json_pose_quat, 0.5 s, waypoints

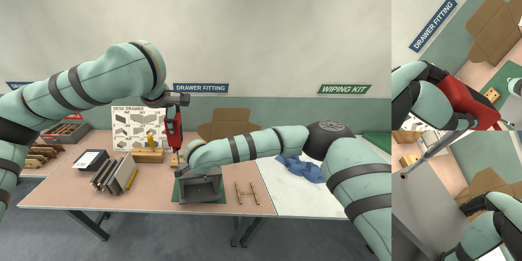R 466 -12 193, 2 -21 -98, 99 13 -1, 74, tips 9 -3 105, 18 83 106, 4 84 105. L 450 80 410, -1 -3 -100, -99 10 1, 35, tips 13 -11 105, 18 -59 105, 4 -59 105. Base. Camera 123 4 631, 81 3 -59, 3 -100 0
{"right": {"position": [0.466, -0.012, 0.193], "rotation": [0.079, 0.657, 0.746, -0.073], "gripper": 0.074, "thumb": [0.009, -0.003, 0.105], "index": [0.018, 0.083, 0.106], "middle": [0.004, 0.084, 0.105]}, "left": {"position": [0.450, 0.080, 0.410], "rotation": [0.014, 0.669, -0.743, 0.008], "gripper": 0.035, "thumb": [0.013, -0.011, 0.105], "index": [0.018, -0.059, 0.105], "middle": [0.004, -0.059, 0.105]}, "base": [0.000, 0.000, 0.000]}

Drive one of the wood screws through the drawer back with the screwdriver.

{"right": {"position": [0.466, -0.014, 0.184], "rotation": [0.079, 0.656, 0.746, -0.077], "gripper": 0.059, "thumb": [0.016, 0.049, 0.097], "index": [0.017, 0.048, 0.105], "middle": [0.004, 0.065, 0.104]}, "left": {"position": [0.451, 0.079, 0.402], "rotation": [0.015, 0.669, -0.743, 0.007], "gripper": 0.020, "thumb": [0.018, -0.058, 0.084], "index": [0.017, -0.028, 0.091], "middle": [0.004, -0.043, 0.099]}}
